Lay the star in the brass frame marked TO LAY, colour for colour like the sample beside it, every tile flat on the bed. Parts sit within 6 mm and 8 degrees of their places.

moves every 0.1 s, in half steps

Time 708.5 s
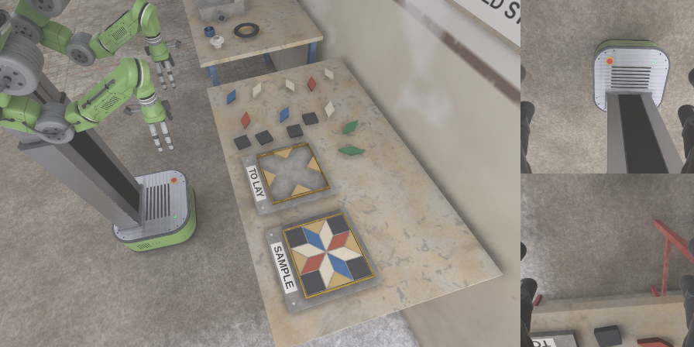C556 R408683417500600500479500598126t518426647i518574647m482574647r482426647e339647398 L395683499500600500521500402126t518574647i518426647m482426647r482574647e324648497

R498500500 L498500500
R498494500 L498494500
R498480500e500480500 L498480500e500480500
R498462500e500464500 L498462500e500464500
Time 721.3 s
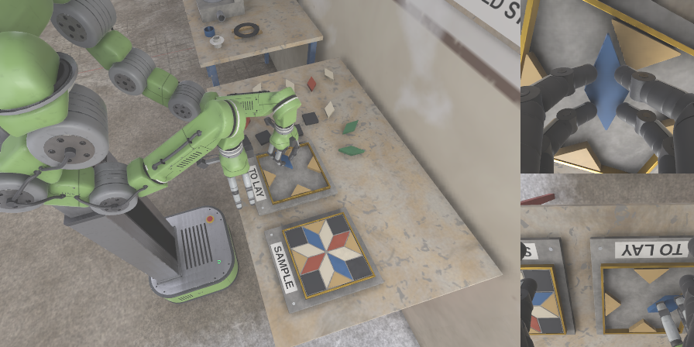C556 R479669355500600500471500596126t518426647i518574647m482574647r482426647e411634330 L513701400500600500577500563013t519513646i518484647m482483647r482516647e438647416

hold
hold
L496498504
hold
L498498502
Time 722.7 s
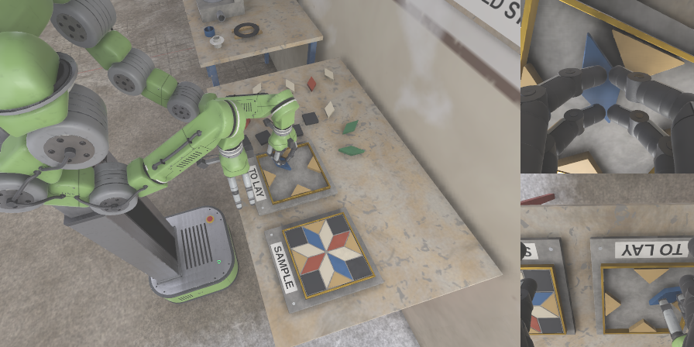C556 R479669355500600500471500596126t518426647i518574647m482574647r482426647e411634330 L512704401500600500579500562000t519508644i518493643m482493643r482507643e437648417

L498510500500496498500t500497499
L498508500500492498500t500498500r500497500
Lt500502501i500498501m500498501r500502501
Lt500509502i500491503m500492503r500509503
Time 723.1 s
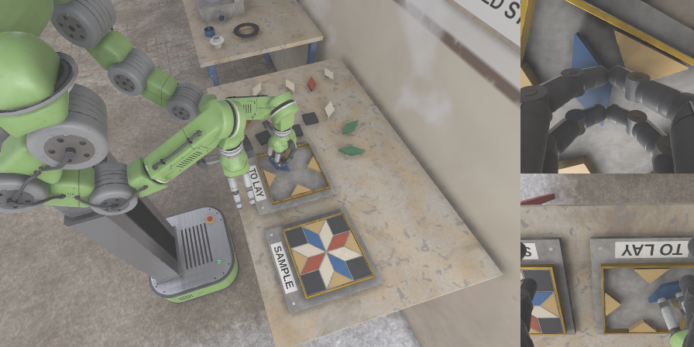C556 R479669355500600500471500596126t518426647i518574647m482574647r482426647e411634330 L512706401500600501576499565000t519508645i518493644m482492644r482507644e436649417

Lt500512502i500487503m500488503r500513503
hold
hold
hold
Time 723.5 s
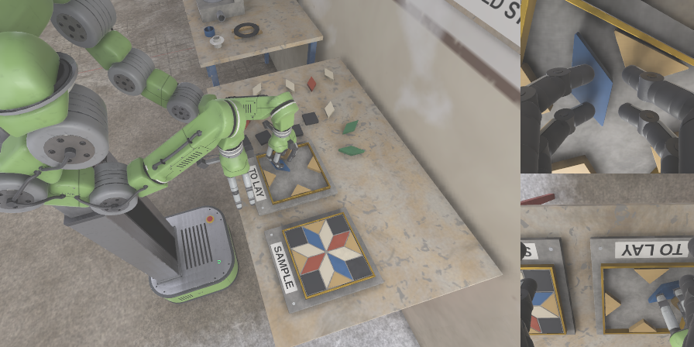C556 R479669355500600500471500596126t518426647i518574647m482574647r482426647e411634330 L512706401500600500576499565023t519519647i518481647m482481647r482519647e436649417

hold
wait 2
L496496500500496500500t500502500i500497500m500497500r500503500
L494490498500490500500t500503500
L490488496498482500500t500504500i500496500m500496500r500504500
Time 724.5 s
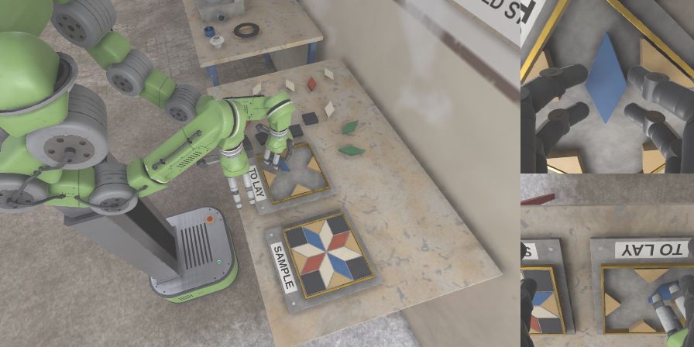C556 R479669355500600500471500596126t518426647i518574647m482574647r482426647e411634330 L509704398499600500559501581032t519524647i518476647m482476647r482524647e434650416

hold
hold
hold
L498506502500502498500
L498514502t500498500i500502500m500502500r500498500
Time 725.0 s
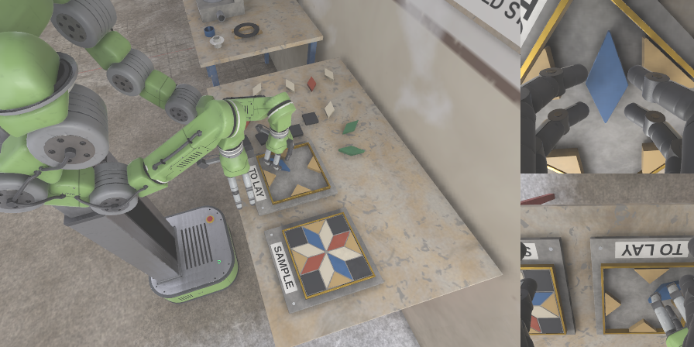C556 R479669355500600500471500596126t518426647i518574647m482574647r482426647e411634330 L509705398500600500559500581032t519524647i518476647m482476647r482524647e434650416

L496516500t500496499i500505499m500505499r500494499
L498510500t500498500i500502500m500502500r500498500
L498504502t500497499i500504499m500505499r500495499
L498500502t500501500i500499500m500499500r500501500
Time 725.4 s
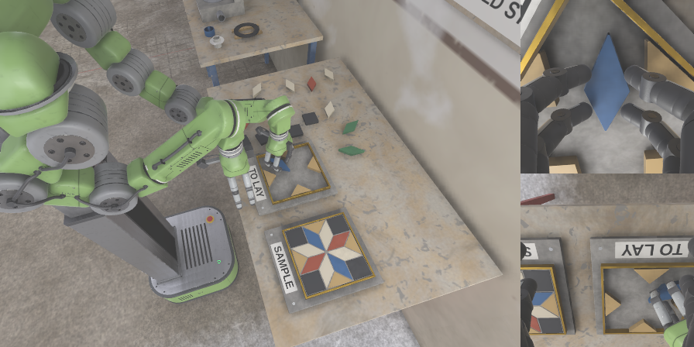C556 R479669355500600500471500596126t518426647i518574647m482574647r482426647e411634330 L509707398500600500559500581026t519521646i518479646m482479646r482520646e434651416

hold
Lt500499501i500501501m500502501r500498501
Lt500492501i500508501m500508501r500495501
Lt500494500i500505500m500505500r500496500
Lt500498499i500505498m500505498r500494498
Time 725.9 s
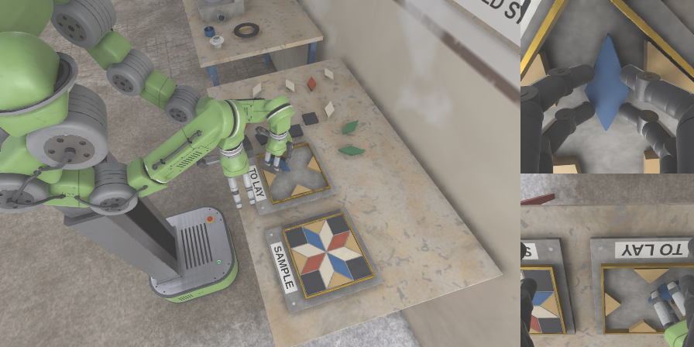C556 R479669355500600500471500596126t518426647i518574647m482574647r482426647e411634330 L509707398500600500559500580018t519517647i518483647m482482648r482518647e434651416

Lt500498497i500506496m500507496r500492496
Lt500494498i500510497m500511497r500488497
Lt500493498i500511496m500512496r500487496
Li500512497
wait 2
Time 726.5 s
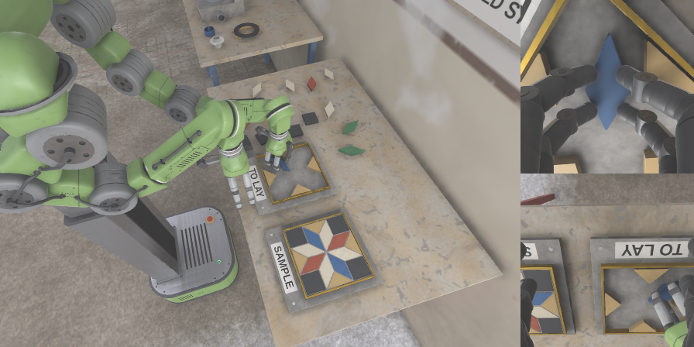C556 R479669355500600500471500596126t518426647i518574647m482574647r482426647e411634331 L509707398500600500559500580014t519514645i518484646m482484647r482517647e434651416

L500496502500502500500
L500490504500508500500
L506486506498518500500
L508486508498528500500
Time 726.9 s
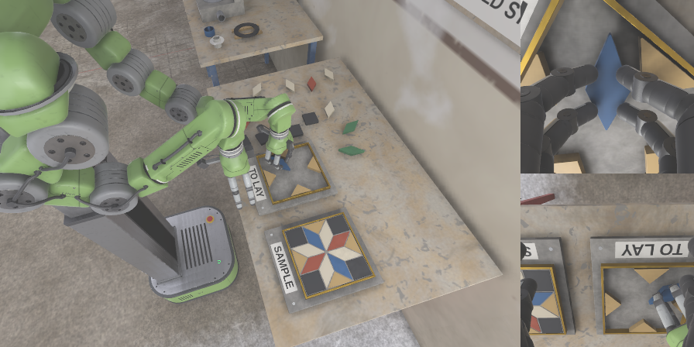C556 R479669355500600500471500596126t518426647i518574647m482574647r482426647e411634331 L510706399500600500565500576014t519514646i518485647m482484647r482517647e435650417

L508490510500530500500
L506496510500528500500
L504498506500516498500
L502498502500506498500
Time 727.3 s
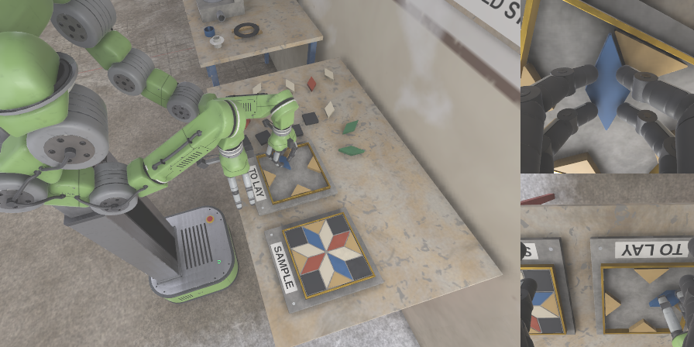C556 R479669355500600500471500596126t518426647i518574647m482574647r482426647e411634330 L511705401500600499578500563014t519514646i518485647m482484647r482517647e436649417

hold
hold
hold
L496500500502498500500
L494502500
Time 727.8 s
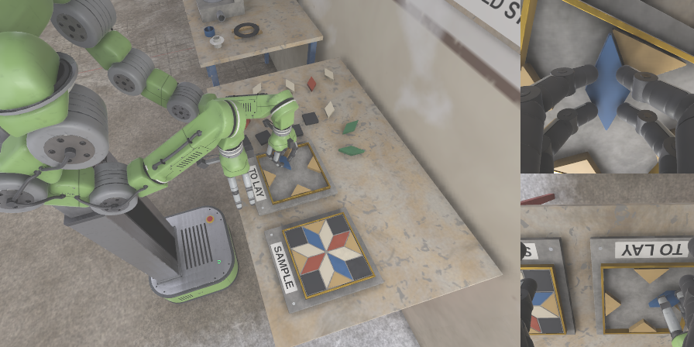C556 R479669355500600500471500596126t518426647i518574647m482574647r482426647e411634330 L512705401500600500578500563014t519514646i518485647m482484647r482517647e436649417

L494504500500494500500
L496504502500492500500
L498502502500494500500
hold
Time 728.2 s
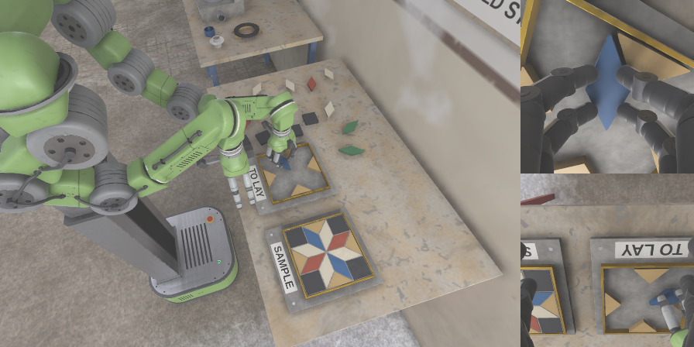C556 R479669355500600500471500596126t518426647i518574647m482574647r482426647e411634330 L511706401500600500575500566014t519514646i518485647m482484647r482517647e436649417

hold
L498500500i500511496
Lt500497499i500507497m500508497r500490497
Lt500502500i500501499m500501499r500498498
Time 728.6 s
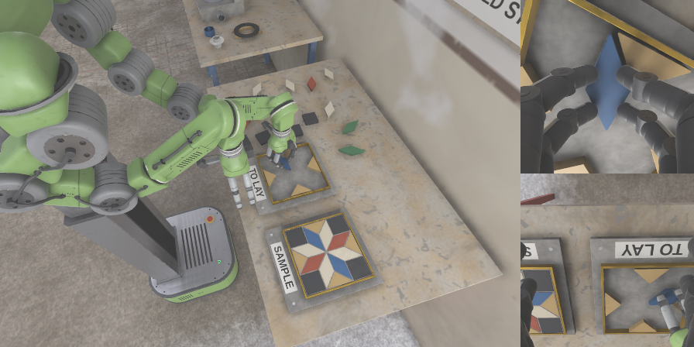C556 R479669355500600500471500596126t518426647i518574647m482574647r482426647e411634330 L511706401500600500575500566014t519514646i518485646m482484646r482517647e436649417

Lt500505501i500496500m500496500r500503499
Lt500506501i500495500m500495500
Lr500504501
hold
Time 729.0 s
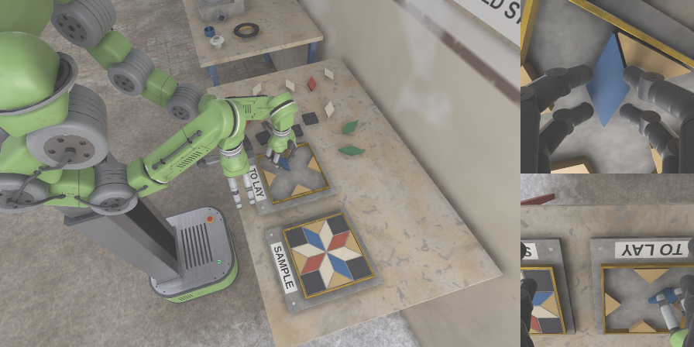C556 R479669355500600500471500596126t518426647i518574647m482574647r482426647e411634330 L511706401500600500575500566025t519520647i518480646m482480646r482521647e436649417

Lr500501500
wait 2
R506500486 L492484510500502500500t500506500i500494500m500495500r500506500
R518500470 L484472522500508500500t500508500i500492500m500492500r500508500
R529500450 L471470546500518500500
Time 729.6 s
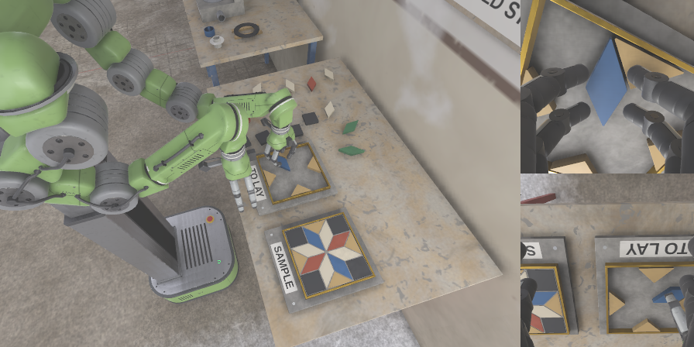C556 R481669352500600500471500596126t518426647i518574647m482574647r482426647e412634331 L510703403500600500577500564034t519525647i518476646m482476647r482524646e434649418

R525500454 L461476562500522500500
R512498478 L471486546500516500500
R500498496 L486494518
hold
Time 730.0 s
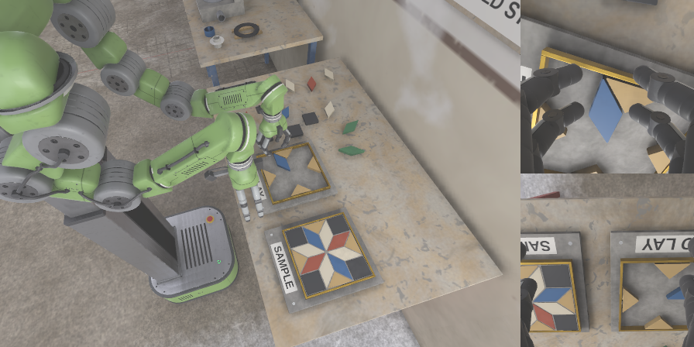C556 R485669346500600500471500596126t518426647i518574647m482574647r482426647e414634332 L504700411501600500583500555041t519528647i518472646m482472647r482528646e429651422

hold
hold
hold
hold
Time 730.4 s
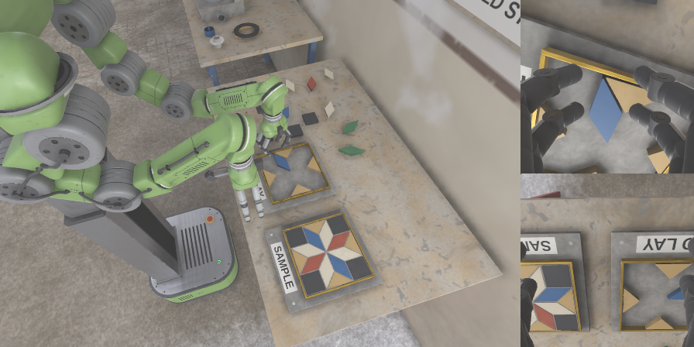C556 R485669345500600500471500596126t518426647i518574647m482574647r482426647e414634332 L505700411500600500583500555041t519528647i518472646m482472647r482528646e429651422

R496498502
hold
hold
hold
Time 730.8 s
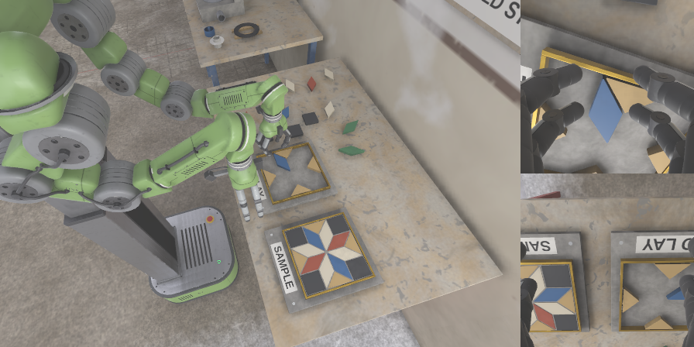C556 R485669346500600500471500596126t518426647i518574647m482574647r482426647e414634332 L504700411500600500583500555041t519528647i518472646m482472647r482528646e429651422

L490498514500506500500
L484498526500510500500
L486500522
L494500510500502500500
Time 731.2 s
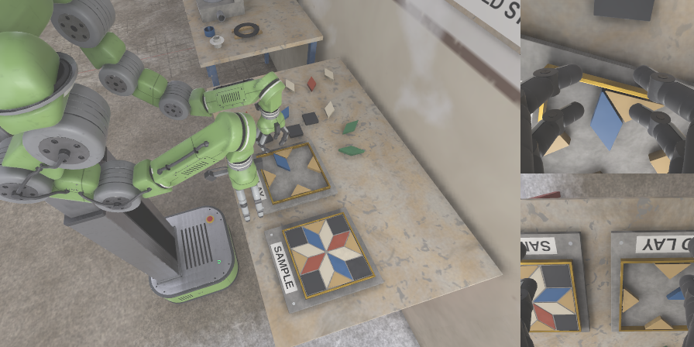C556 R485669346500600500471500596126t518426647i518574647m482574647r482426647e414634332 L502700415500600500586500552041t519528647i518472646m482472647r482528646e427652423

hold
hold
hold
hold
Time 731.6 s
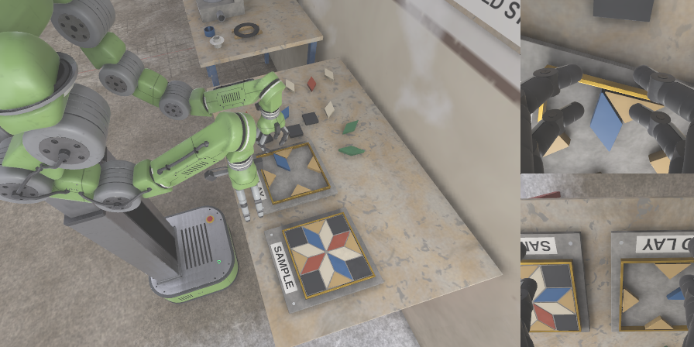C556 R485669346500600500471500596126t518426647i518574647m482574647r482426647e414634332 L503700415500600500586500551041t519528647i518472646m482472647r482528646e427652423

R496498500 L486498516500506500500
L478498530500512500500
L482498524
hold
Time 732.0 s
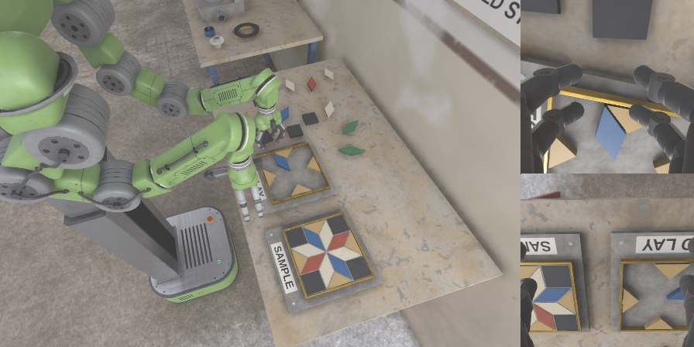C556 R484669346500600500471500596126t518426647i518574647m482574647r482426647e414634332 L500700419500600500588500547041t519528647i518472646m482472647r482528646e424652425

hold
L500500500
hold
hold
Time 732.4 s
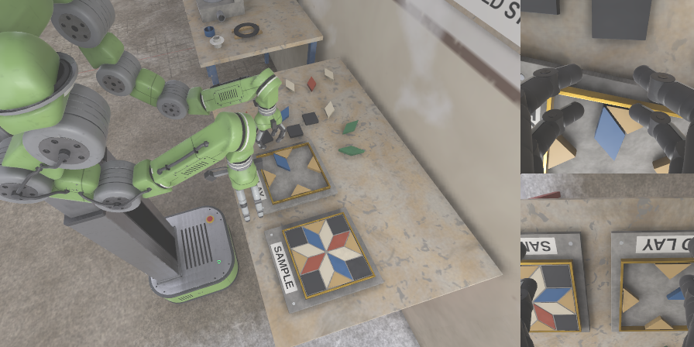C556 R485669346500600500471500596126t518426647i518574647m482574647r482426647e414634332 L500700419500600500588500547041t519528647i518472646m482472647r482528646e424652425

L488498516500506500500
L480498528500510500500
L484498522500508500500
hold
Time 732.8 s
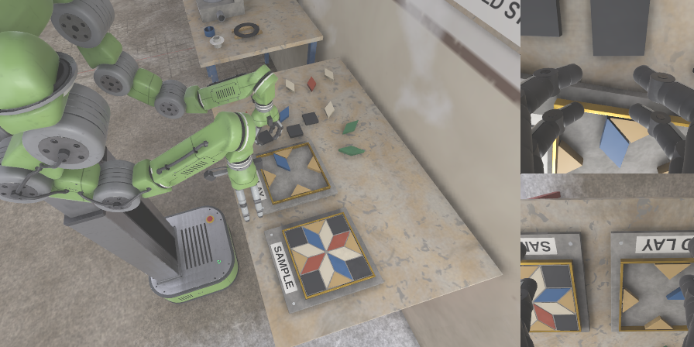C556 R484669346500600500471500596126t518426647i518574647m482574647r482426647e414634332 L497700423500600500591500542041t519528647i518472646m482472647r482528646e422653426

hold
hold
hold
hold
L498500498
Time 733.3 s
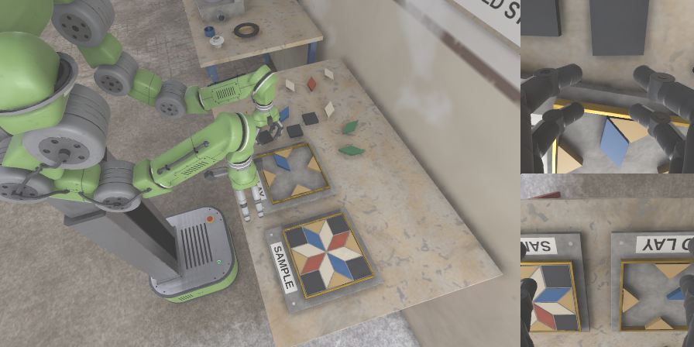C556 R485669346500600500471500596126t518426647i518574647m482574647r482426647e414634332 L498700423500600500591500542041t519528647i518472646m482472647r482528646e422653426

hold
hold
hold
L490498514500504500500
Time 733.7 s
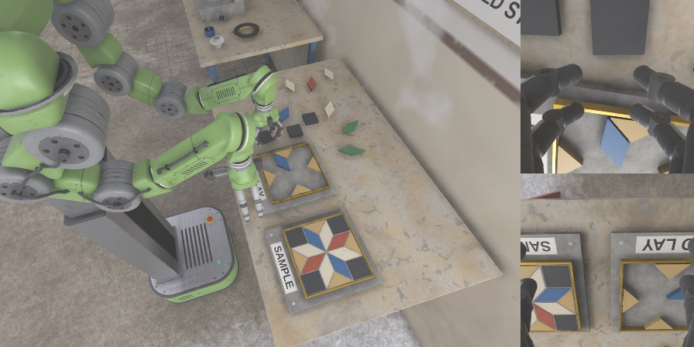C556 R485669346500600500471500596126t518426647i518574647m482574647r482426647e414634332 L497700423500600500591500542041t519528647i518472646m482472647r482528646e422653426

L484498524500508500500
L488498518500506500500
L492500508
hold
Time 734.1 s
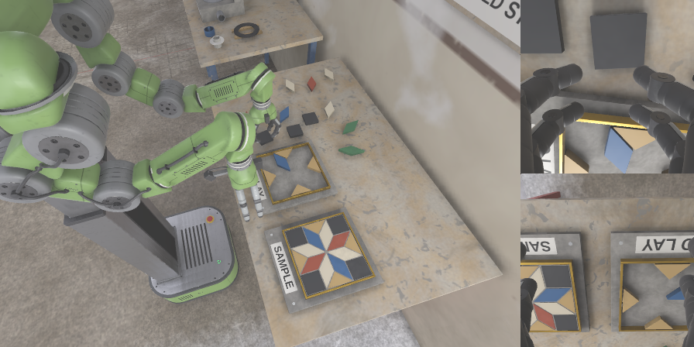C556 R484669346500600500471500596126t518426647i518574647m482574647r482426647e414634332 L495700426500600500592500539041t519528647i518472646m482472647r482528646e420653427

hold
L490498514500506500500
L482498528500512500500
L484498524
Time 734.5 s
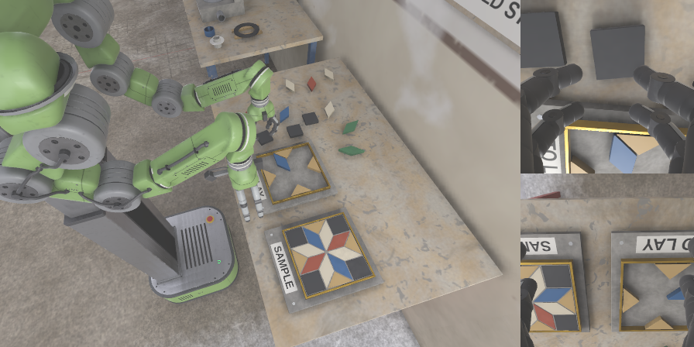C556 R485669346500600500471500596126t518426647i518574647m482574647r482426647e414634332 L493700430499600500594501534041t519528647i518472646m482472647r482528646e419653428

hold
hold
hold
hold
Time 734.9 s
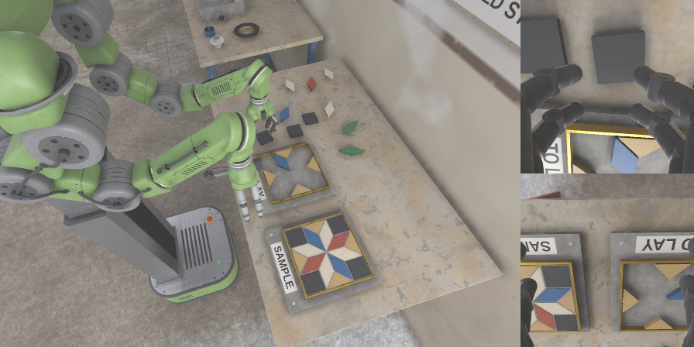C556 R485669346500600500471500596126t518426647i518574647m482574647r482426647e414634332 L493700430499600500594500534041t519528647i518472646m482472647r482528646e418653428

hold
R518498506500500498500 L490500514500506498500
R542498512 L480500532500512498500
R566498517 L467500554500518500500
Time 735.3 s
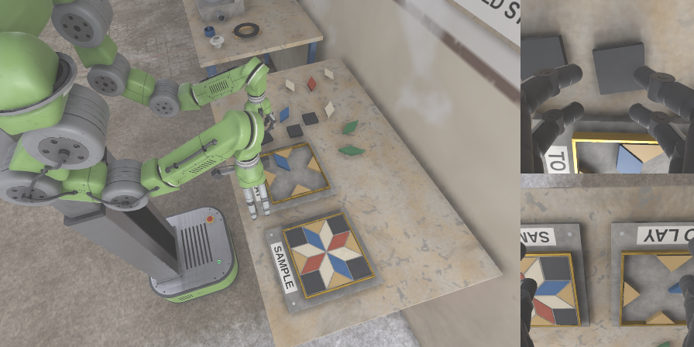C556 R491669347500600500471500596126t518426647i518574647m482574647r482426647e418634333 L491700435500600500596500528041t519528647i518472646m482472647r482528646e416654429

R586498521 L457500571500524500500
R596498523 L451502583500528500500
R596498519 L451506585500530500500
R590496497 L453518577500528500500
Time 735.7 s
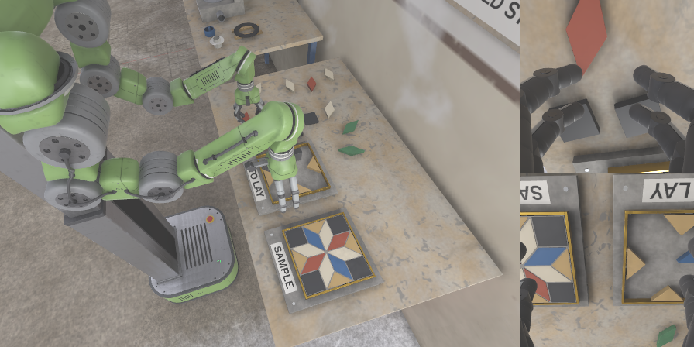C556 R511669352499600500471500596126t518426647i518574647m482574647r482426647e438634337 L480701452501600499600499508041t519528647i518472646m482472647r482528646e408654432

R584496471e574488501 L459528566502524500500
R560498457e550484493 L471532544502516500500
R536498458e528486490 L484530520
R516498472 L492518506
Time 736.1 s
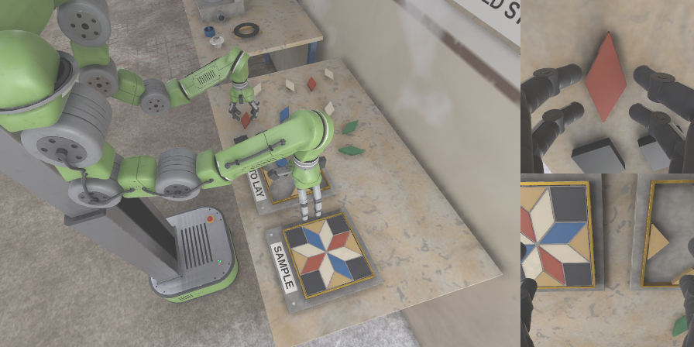C556 R523669344500600500471500596126t518426647i518574647m482574647r482426647e450630336 L475708460501600500600499498041t519528647i518472646m482472647r482528646e404656433

hold
L498500500
hold
L500500500500502500500t500497500i500503500m500503500r500498500
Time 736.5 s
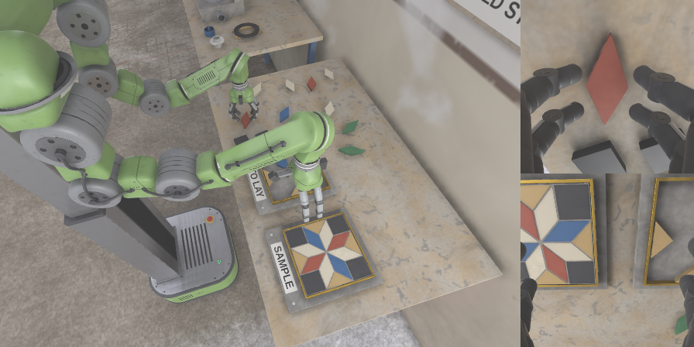C556 R523669344501600500471500596126t518426647i518574647m482574647r482426647e450630336 L475708460501600500600499498041t519528647i518472646m482472647r482528646e403656433

L500506498500504500500t500497499i500504499m500504499r500496499
L498512496500506502500t500494498i500509498m500509498r500491498
L498514496500506502500t500497500i500503500m500504500r500496500
L498510498i500502500m500502500
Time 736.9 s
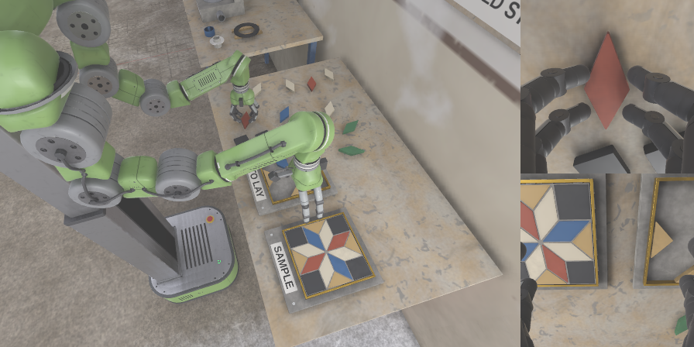C556 R523669344501600500471500596126t518426647i518574647m482574647r482426647e450630336 L475711460499600500600501494030t519523646i518478646m482478646r482522645e404656433

L498506500t500495499i500506499m500506499r500495499
Lt500500501i500500501m500500501r500500501
Lt500497499i500505499m500505499r500495499
Lt500500501i500500501m500500501r500500501
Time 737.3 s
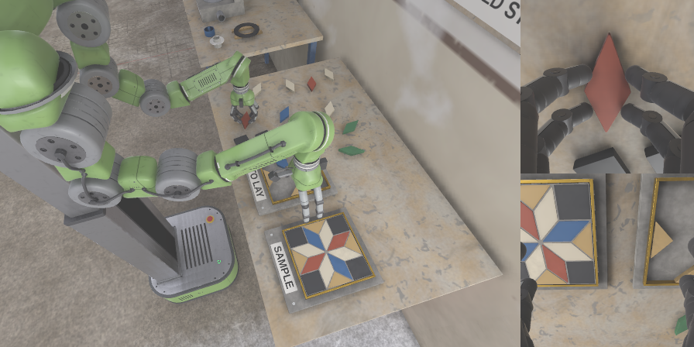C556 R523669344501600500471500596126t518426647i518574647m482574647r482426647e450630336 L475711460500600500600500494025t519521646i518481646m482481646r482520646e404657433

Lt500494501i500506501m500506501r500494501
Lt500493501r500502501
Lt500499499i500503499m500503499r500496499
Lt500498497i500507496m500507496r500493496
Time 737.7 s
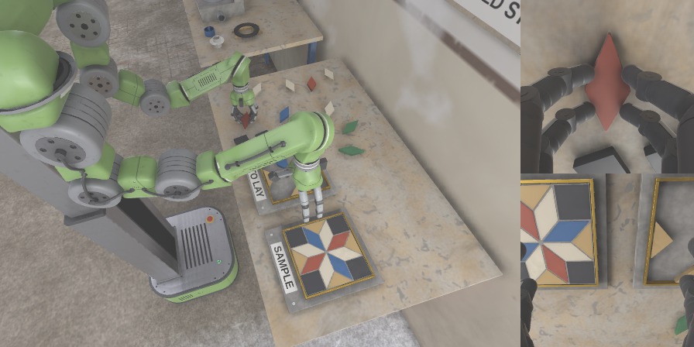C556 R523669344501600500471500596126t518426647i518574647m482574647r482426647e450630336 L475711460500600500600500494021t519519647i518482647m482482647r482519646e404657433

Lr500493497
Lt500492498i500509497m500509497r500491498
Li500509498m500509498r500490498
Lt500494499i500510497m500510497r500488497
R498500498 Lt500494498i500512496m500512496r500487496
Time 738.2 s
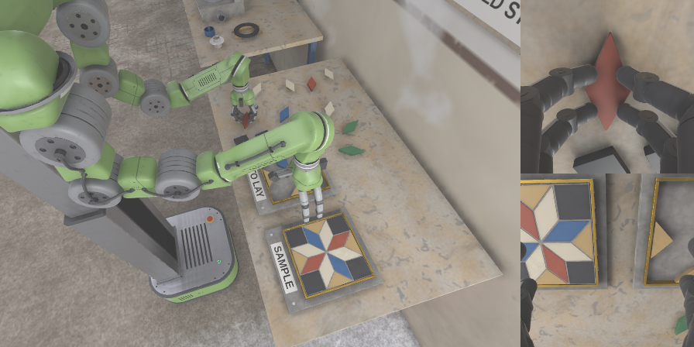C556 R523669344501600500471500596126t518426647i518574647m482574647r482426647e450630336 L475711460500600500600500494015t519515645i518484646m482484646r482517646e404656433

R496500484 L498500500i500513495m500513495r500486495
R494500462 L498496500t500493498i500515495m500514495r500485495
R491498434 L498486498m500515495
R487498412 L502472492500502500500t500492497r500484494
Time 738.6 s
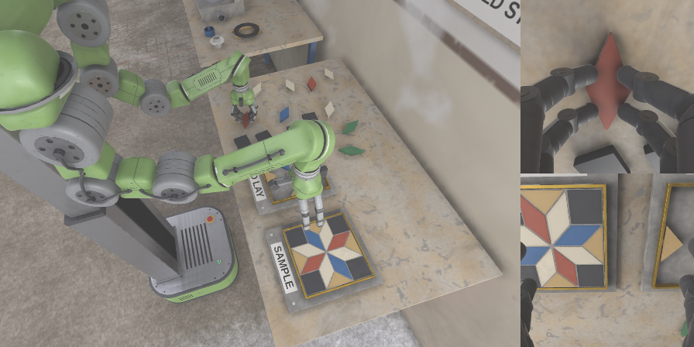C556 R523669336501600500471500596126t518426647i518574647m482574647r482426647e449630333 L475710460500600500600500494014t519515646i518485646m482485646r482518647e404656433

R485498398 L508456474500508500500
R485498394 L515446454500514500500
R487498394 L527454432500520500500
R487500392498500502500 L537470416500526500500
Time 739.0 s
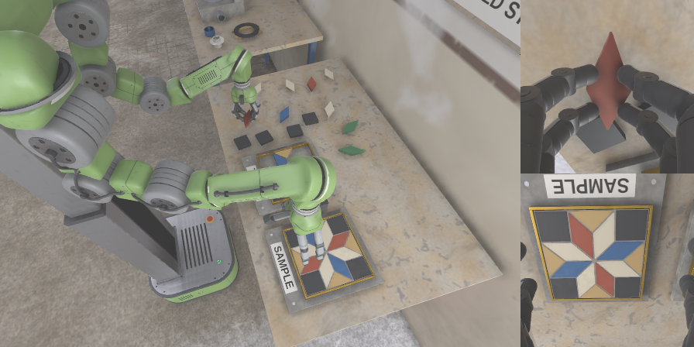C556 R520669314501600501471500596126t518426647i518574647m482574647r482426647e447629327 L479700450500600500599500485014t519515646i518485646m482485646r482518647e406653432

R487500392 L539488408500528500500
R487500394 L539496404498528500500
R487498400 L539498404498530498500
R487498408 L537498406498530498500
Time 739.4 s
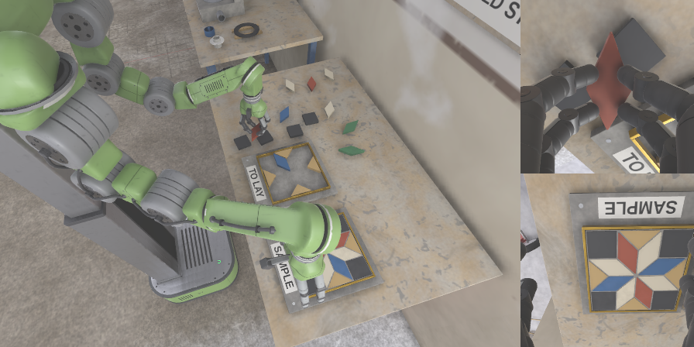C556 R518669291500600501471499596126t518426647i518574647m482574647r482426647e450627319 L488699430499600500593501464014t519515646i518485646m482485646r482518647e413651428

R487498430 L537498406498530498500
R491496454 L537498406500530500500
R496498480 L539498406500528500500
L539500408498528498500
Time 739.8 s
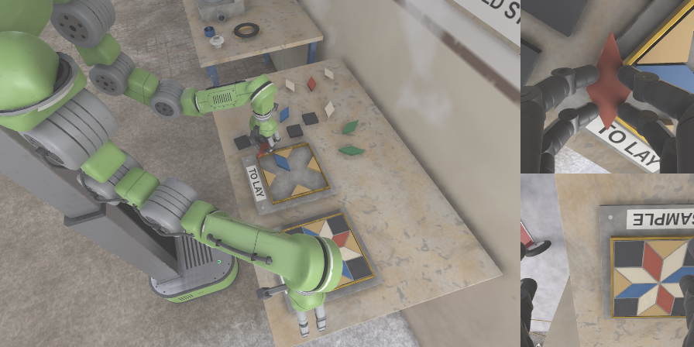C556 R517669279500600500471500596126t518426647i518574647m482574647r482426647e451626314 L497699409499600501583501444014t519515646i518485646m482485646r482518647e423649421

L539500408498530498500
R496496502500500500500 L537498408498530498500
L535502416498526498500
L529508428498522498500
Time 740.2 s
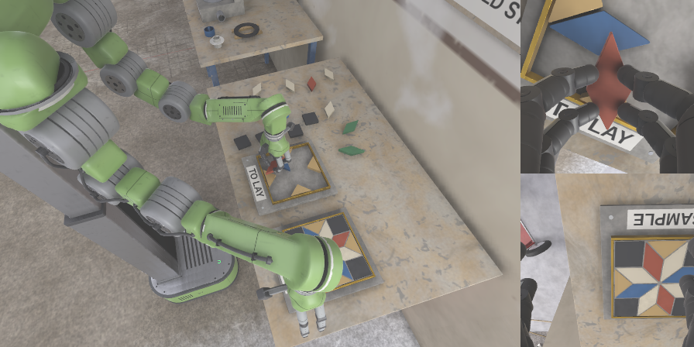C556 R517669279499600500471500596126t518426647i518574647m482574647r482426647e451626314 L506699390499600501569501428014t519515646i518485646m482485646r482518647e433645413

L519512450498516498500
L512512472498510498500
L504508490
hold
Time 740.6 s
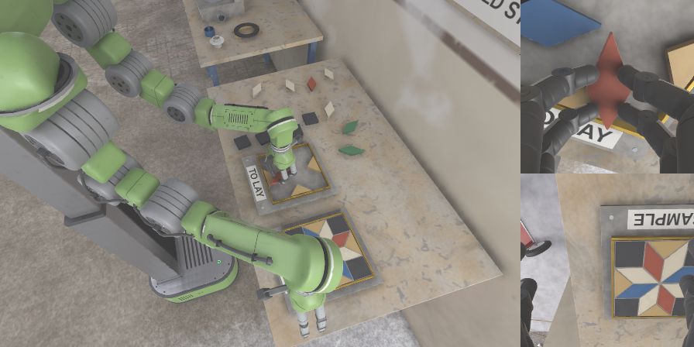C556 R517669279499600500471500596126t518426647i518574647m482574647r482426647e451626315 L510702382500600501563501422014t519515646i518485646m482485646r482518647e437643409

hold
L498498502
hold
L496502502
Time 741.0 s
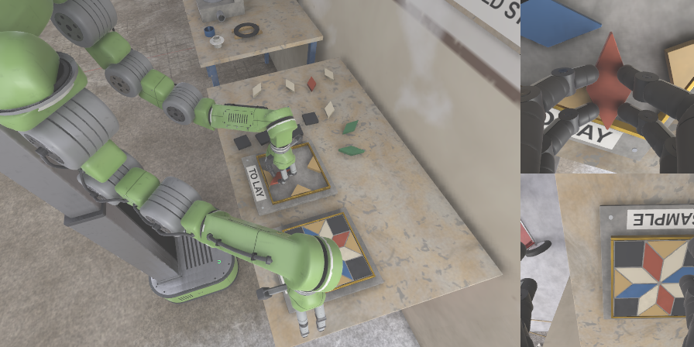C556 R517669279499600500471500596126t518426647i518574647m482574647r482426647e451626314 L510702382500600500563500422014t519515646i518485646m482485646r482518647e437643409

L494504504
L494506504
L496508502
L496510500
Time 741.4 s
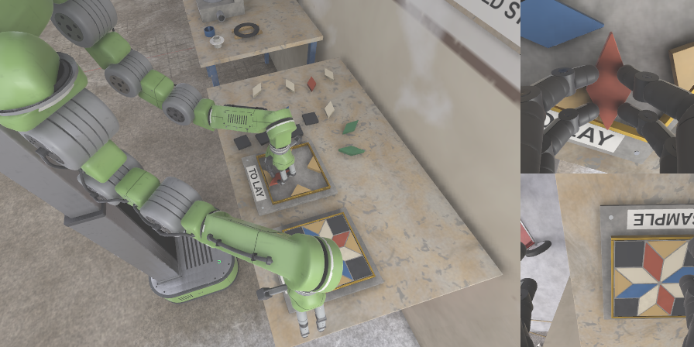C556 R517669279499600500471500596126t518426647i518574647m482574647r482426647e451626314 L509704382500600500563500422014t519515646i518485646m482485646r482518647e436644409

L498510500500496500500
L498510502500492500500
L498506502500492500500t500493497i500512495m500511495r500486494
Lt500498499i500504498m500504498r500493497
